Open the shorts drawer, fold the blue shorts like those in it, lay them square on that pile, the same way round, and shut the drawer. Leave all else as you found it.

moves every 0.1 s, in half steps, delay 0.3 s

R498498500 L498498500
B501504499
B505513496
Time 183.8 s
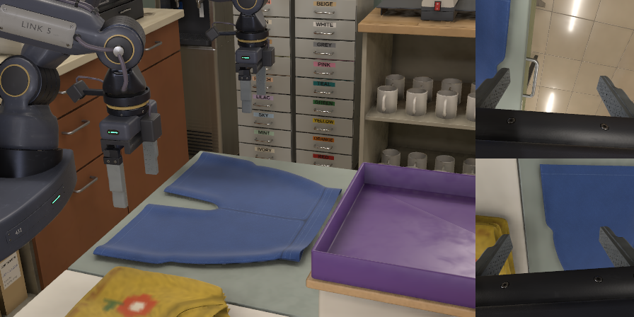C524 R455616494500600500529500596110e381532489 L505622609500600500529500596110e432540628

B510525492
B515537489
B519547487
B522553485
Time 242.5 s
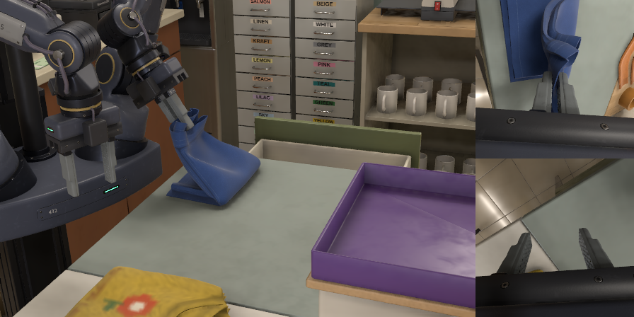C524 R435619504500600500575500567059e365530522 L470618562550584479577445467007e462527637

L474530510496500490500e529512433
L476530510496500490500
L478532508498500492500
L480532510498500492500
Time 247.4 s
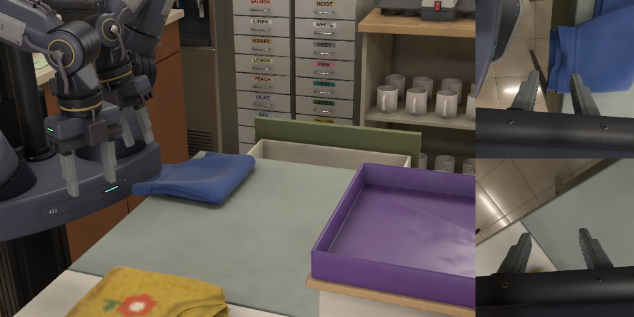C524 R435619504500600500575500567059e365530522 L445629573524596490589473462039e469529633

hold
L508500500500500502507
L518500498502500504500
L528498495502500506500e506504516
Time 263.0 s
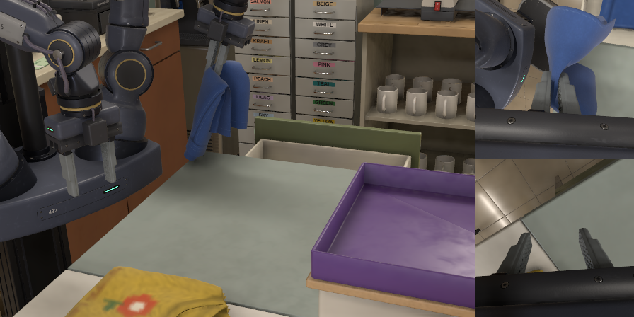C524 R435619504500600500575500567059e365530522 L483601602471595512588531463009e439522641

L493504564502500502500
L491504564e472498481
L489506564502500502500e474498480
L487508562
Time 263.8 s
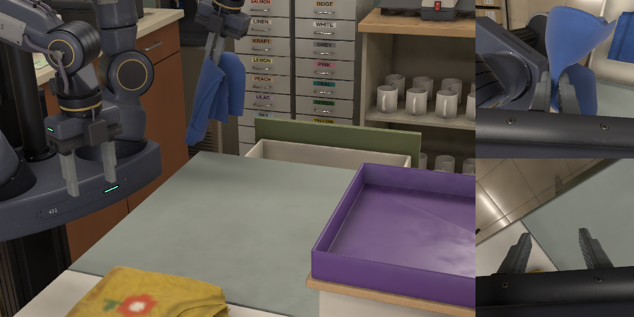C524 R435619504500600500575500567059e365530522 L480604629469594512587533463009e425522634

L477548528504500506500
L480554520
L484558514502500504500e530498505
L486558510502500504500e538500507
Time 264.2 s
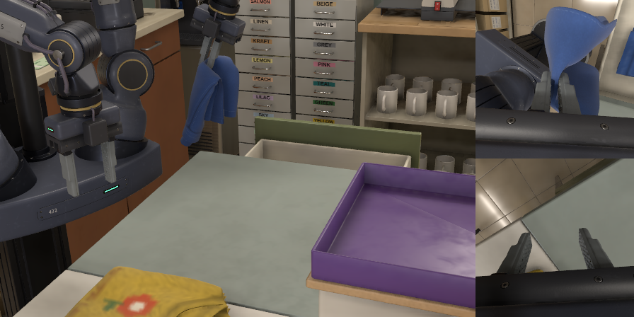C524 R435619504500600500575500567059e365530522 L477609638467593513586536464009e425522634

L488560506502500506500
L492560504502502506500
L496558502502500506500
L498556502504500506500
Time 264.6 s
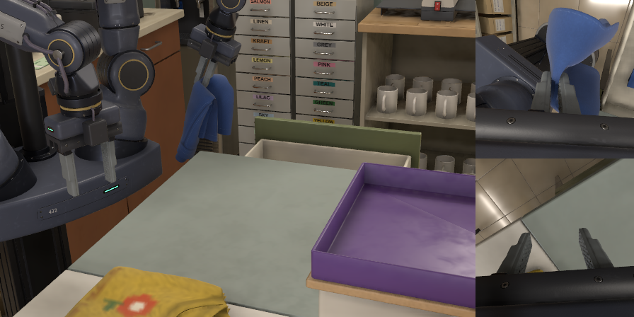C524 R435619504500600500575500567059e365530522 L473622641463592515585540465009e432521635

L500552500504500506500
L500550500502500508500
L500548500502500508500
L502544500502500506500
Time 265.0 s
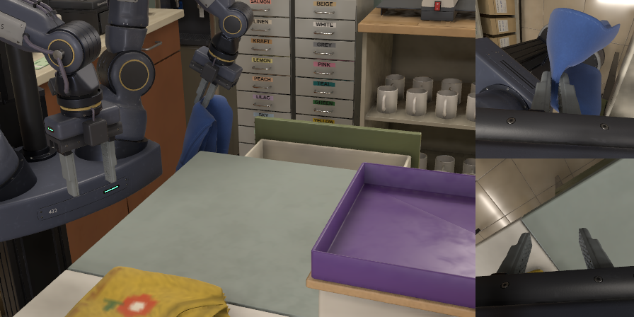C524 R435619504500600500575500567059e365530522 L473635642459589517583545466009e446524642

L502542500504500506500
L502538498504500506500
L504534498504500508500
L510530496504500510500
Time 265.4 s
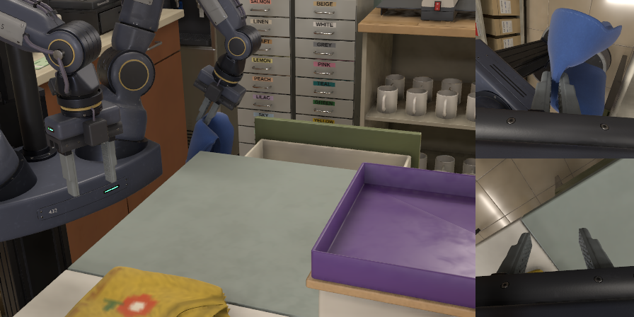C524 R435619504500600500575500567059e365530522 L473645642454587519580550466009e461529649

L516524494504500510500
L520520492504502510500
L522516490504500510500
L524514490502500508500e542538509
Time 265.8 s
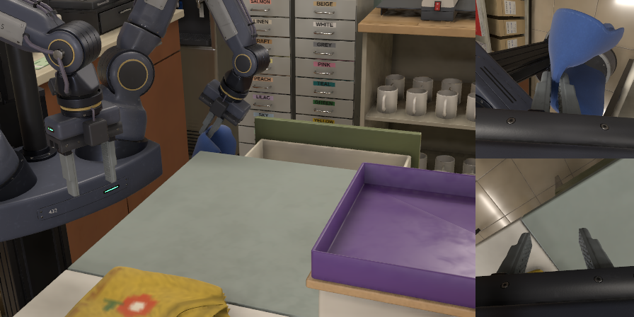C524 R435619504500600500575500567059e365530522 L475653641449583521577556468009e474537653

L524512490502500508500
L526510490504500508500
L526508488504500508500
L526506488502500508500
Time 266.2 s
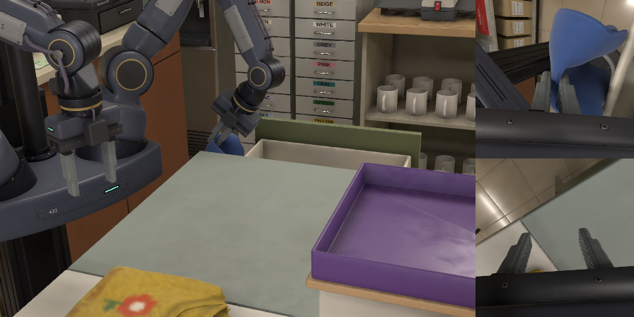C524 R435619504500600500575500567059e365530522 L480658639442578524572562470009e486547655

L526504488502500506500
L528502488502500506500
L528502488502500506500
L526504490502500506500
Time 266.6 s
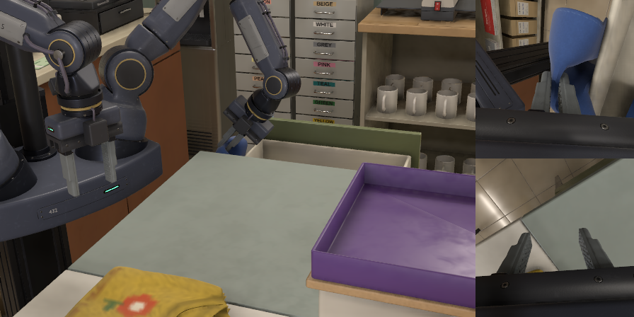C524 R435619504500600500575500567059e365530522 L486659636438574525569567471009e491552655

L528504490504500506500
L528504488504500506500
L528506488
L526506490500502502500
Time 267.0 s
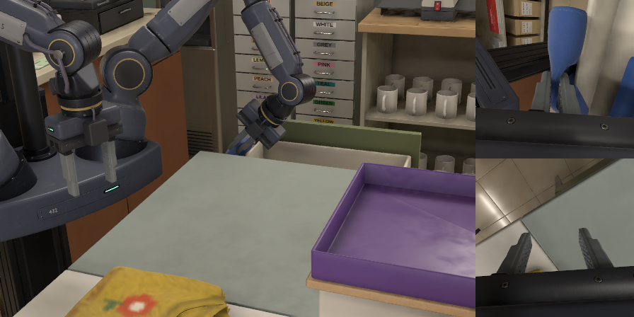C524 R435619504500600500575500567059e365530522 L492660634435571527566570472009e496557653

L528506490500502502500
L528508488502500502500
L524508490
L520506490500500502500
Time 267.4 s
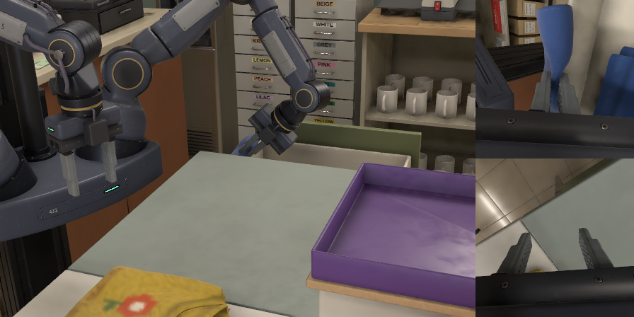C524 R435619504500600500575500567059e365530522 L498662631433568528563573473009e501562650

L512502494
L506500498
hold
hold
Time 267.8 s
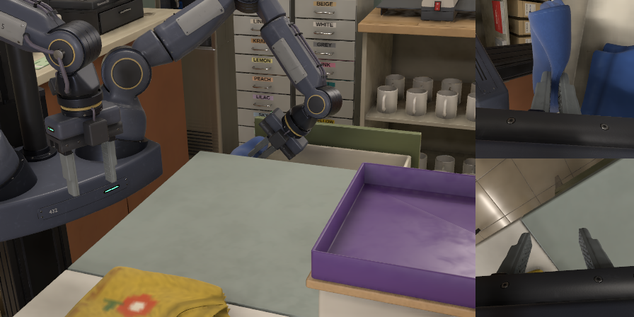C524 R435619504500600500575500567059e365530522 L503664629431567529562574474009e504567648

hold
hold
hold
hold
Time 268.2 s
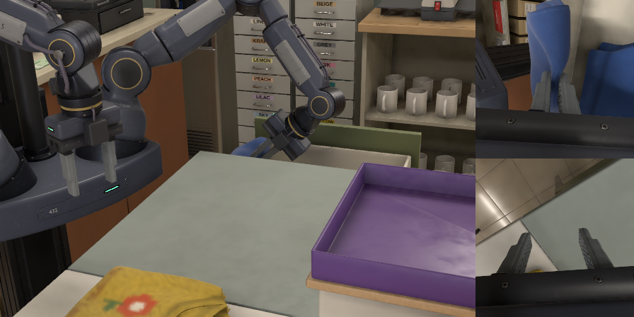C524 R435619504500600500575500567059e365530522 L504664628431567529561574474009e505567648

hold
hold
hold
hold
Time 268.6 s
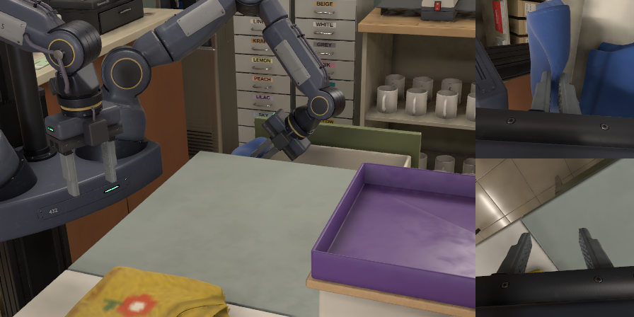C524 R435619504500600500575500567059e365530522 L504664629431567529561574474009e505567648

L504500496
L510502494
L518504490
L524506488
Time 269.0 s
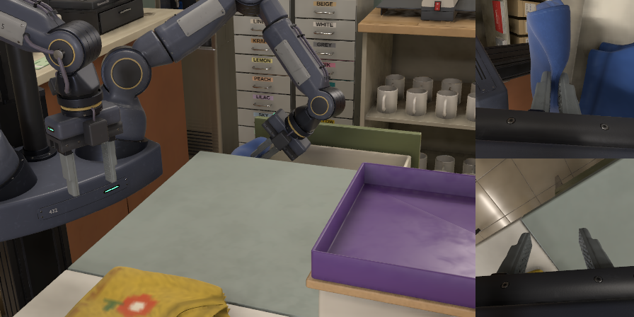C524 R435619504500600500575500567059e365530522 L504664629431567529561574474009e505567648

L528506488
L526506488
L526506488502500498500
L526508488
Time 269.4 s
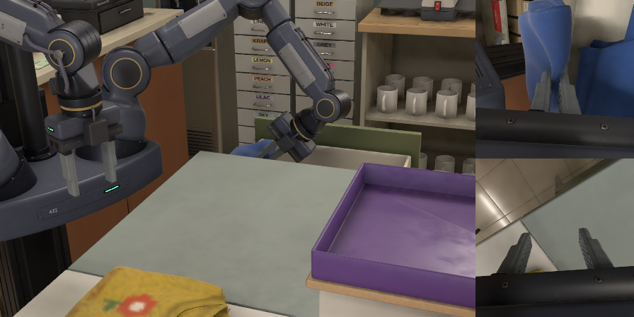C524 R435619504500600500575500567059e365530522 L508665627431567528561575474009e507570646

L526508490
L526508490
L526508488
L524508488
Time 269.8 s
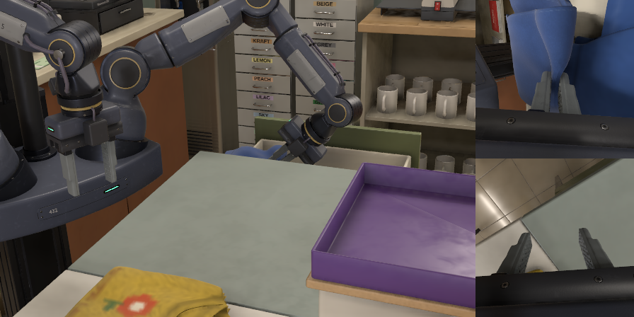C524 R435619504500600500575500567059e365530522 L514667624432567529562574474009e509574643

L524508490e512530490
L524508490
L520506492
L514504494
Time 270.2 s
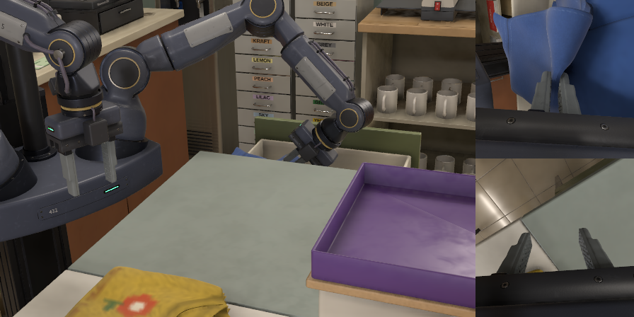C524 R435619504500600500575500567059e365530522 L520669621432567529562574474009e512579640

hold
hold
L498498500
hold
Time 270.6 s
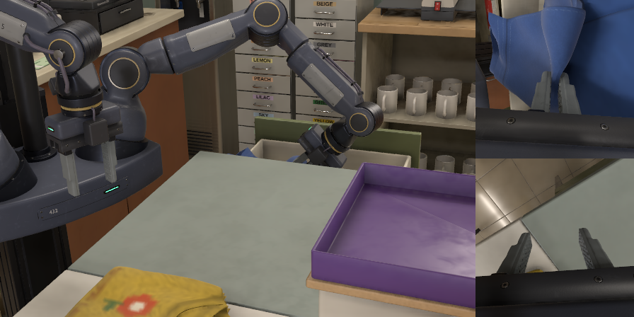C524 R435619504500600500575500567059e365530522 L524671619431567529562574474009e513584638

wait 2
L502500496
L508502492500498500500
L514504490
L516504488498496498500
L518506486498496498500
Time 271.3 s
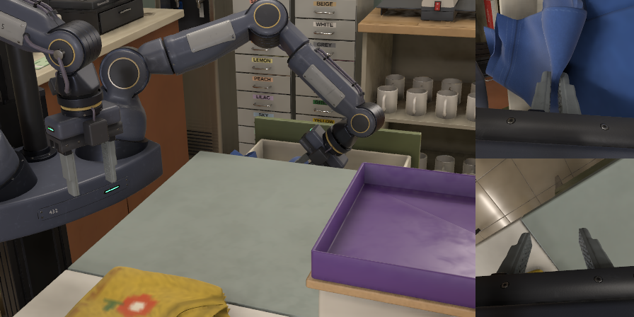C524 R435619504500600500575500567059e365530522 L525671619432567529562574474009e514585637

L518506488498496498500
L518508490500496498500
L520506492500496498500
L522506492500496496500
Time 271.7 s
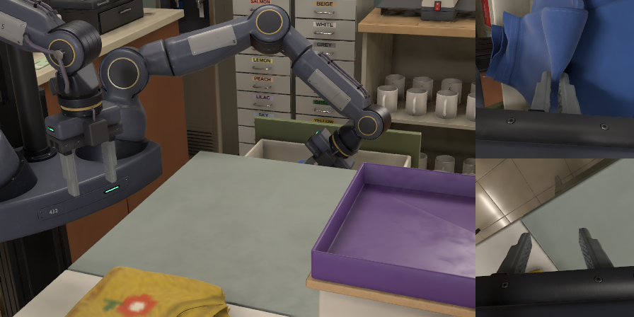C524 R435619504500600500575500567059e365530522 L529673616431568527563574475009e515588635

L520508494498496496500
L520508494498496496500
L520508494
L518504494500498496500
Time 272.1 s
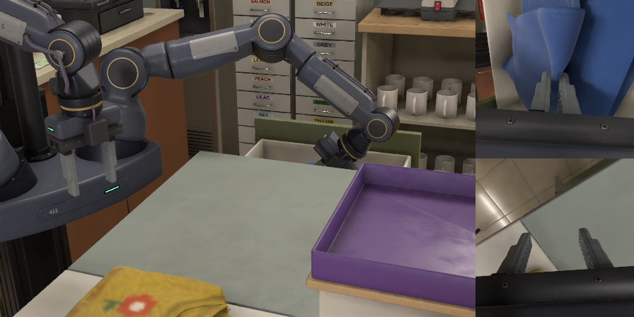C524 R435619504500600500575500567059e365530522 L534675614432569524565572477009e516593632

L514504496
hold
hold
hold
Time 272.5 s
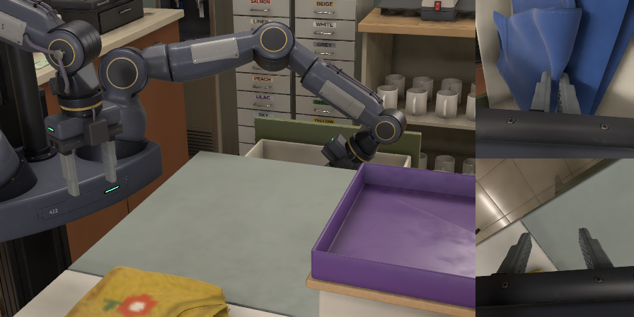C524 R435619504500600500575500567059e365530522 L538676613432570522566571478009e516596630

hold
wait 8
L500498500500498500500
L500498498500496500500
L502498498500494500500
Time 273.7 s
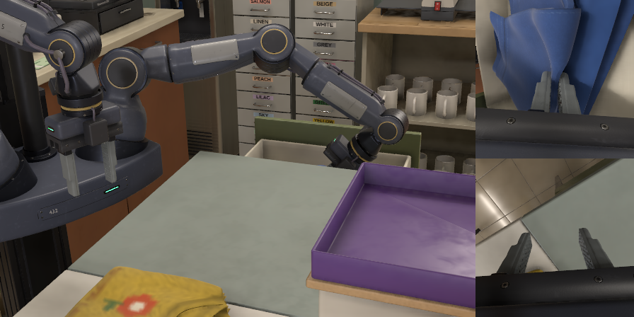C524 R435619504500600500575500567059e365530522 L539677613433571522567571478009e516597630

L502498496500490500500
L504498496500488500500
L504498496500488500500
L506498496500488500500
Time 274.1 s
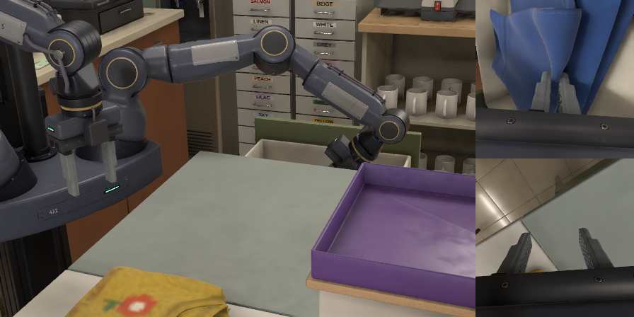C524 R435619504500600500575500567059e365530522 L540677612432570519568571481009e517598630

L506498494498488500500
L506500494498486500500
L504500496500488500500
L502498498500492500500
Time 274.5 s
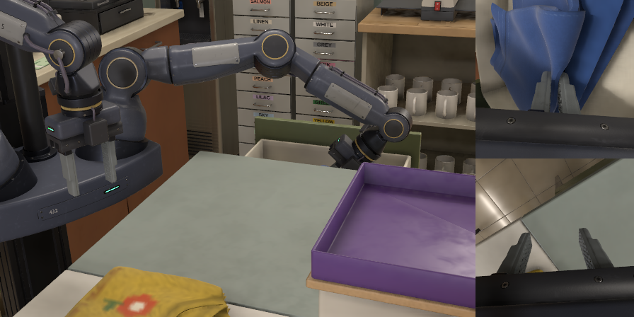C524 R435619504500600500575500567059e365530522 L541677612430570513569571487009e517601630

L500498498500496500500
hold
hold
hold
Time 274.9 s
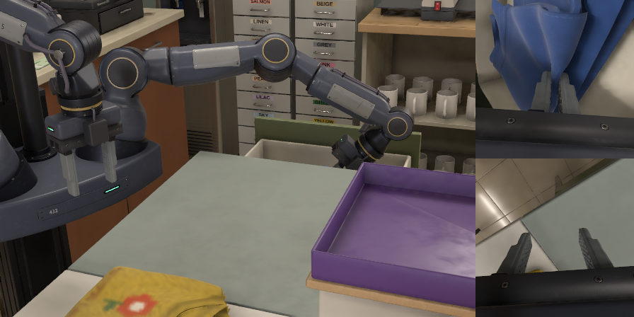C524 R435619504500600500575500567059e365530522 L542677611429570509569572491009e517602630

hold
L500498500
L502500498502498500500
L504500496
L502500498500500500514
L500498500500500500507
L496494500500500500518
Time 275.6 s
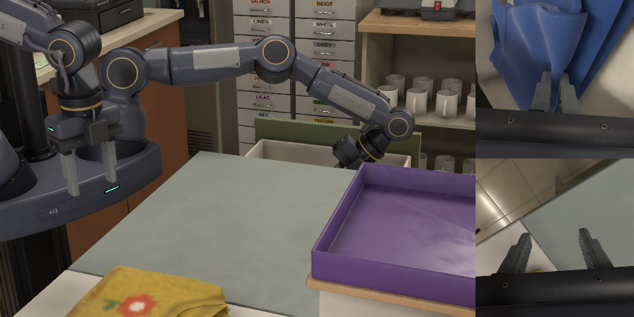C524 R435619504500600500575500567059e365530522 L542677611428569509569572492009e517604628

L492492500
L488490500
hold
hold
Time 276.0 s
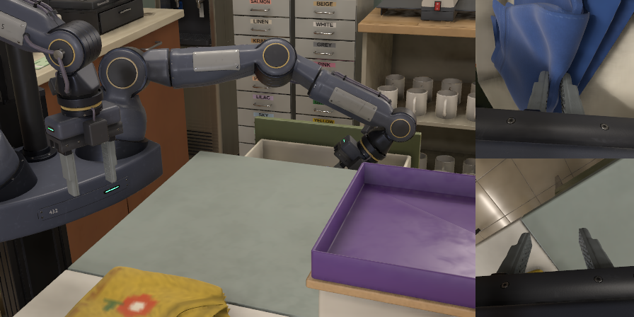C524 R435619504500600500575500567059e365530522 L543677610428569509569572492016e517604628

hold
hold
L502496500500502496500
L510496500498504494500
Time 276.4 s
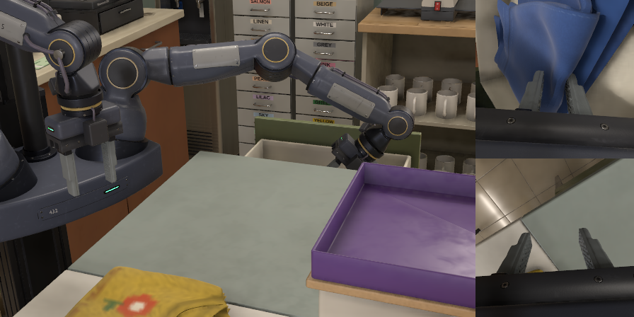C524 R435619504500600500575500567059e365530522 L542676610428569509569572492027e517602630

L516494498498504492500
L520496496500506490500
L522494496500506488500
L522494496498506488500
L522494496498506486500
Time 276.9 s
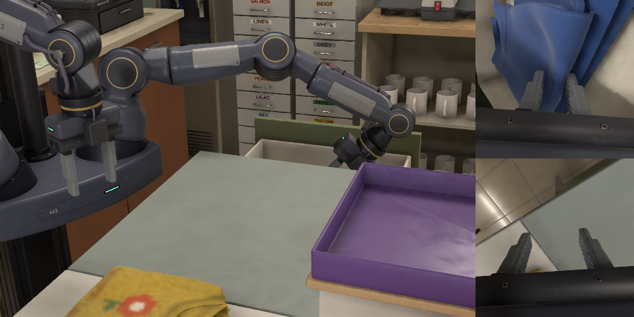C524 R435619504500600500575500567059e365530522 L544676610432572510571569490027e517601628

L522496494498506486500
L520494496498504486500
L516494496496504486500
L512490498496506486500
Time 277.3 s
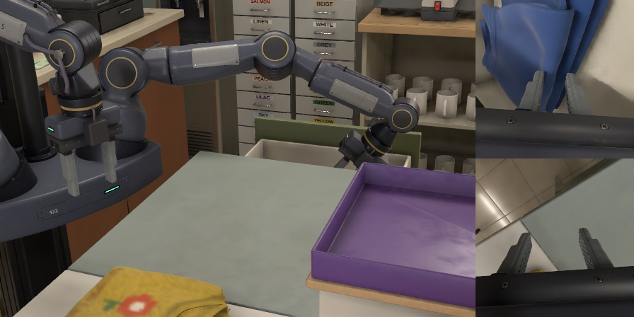C524 R435619504500600500575500567059e365530522 L550675609439578512577562485027e517599627

L508488500498506486500
L506482500498506486500
L506478500496506486503
L506472500496506486500
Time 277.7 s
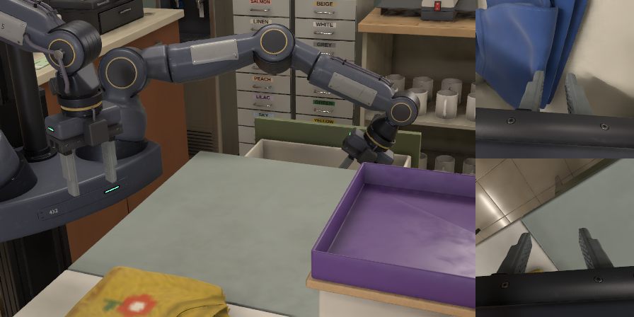C524 R435619504500600500575500567059e365530522 L553674608446584512581555481027e516596628

L504470502496506488500
L504468502498504488500
L502468502498504490500
L502472502498504492500
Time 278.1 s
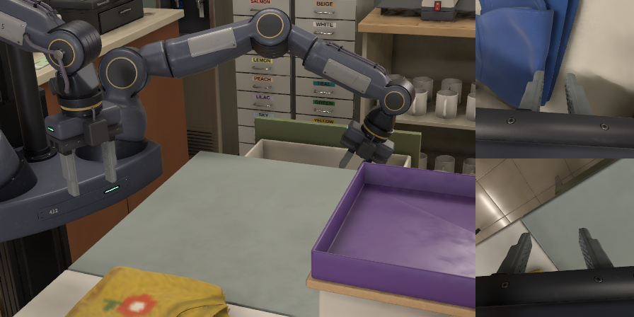C524 R435619504500600500575500567059e365530522 L555670608455589512586546476027e515587631

L500478502498504494500
L500486502498502496500
L498494500
hold
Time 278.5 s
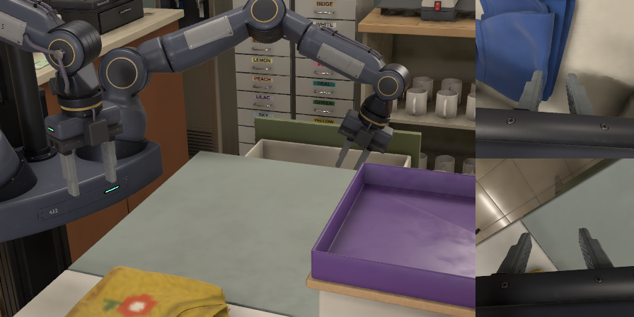C524 R435619504500600500575500567059e365530522 L556664609463592512588539473030e513580634

hold
hold
hold
L494478506498498494500e490480518
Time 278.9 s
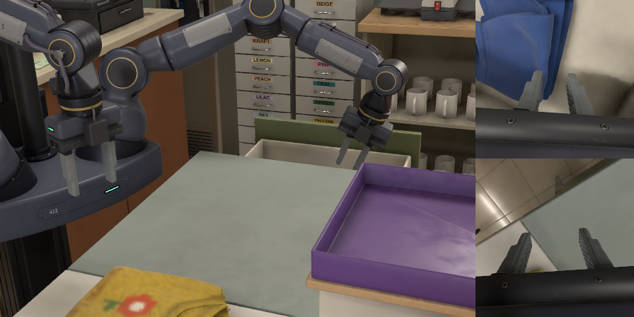C524 R435619504500600500575500567059e365530522 L556663609464593511588538472030e512578634

L492458510498496486500e479454532
L488442520496496480500
L486438526494494478503
L485442534494492478500
L483448538496490478500
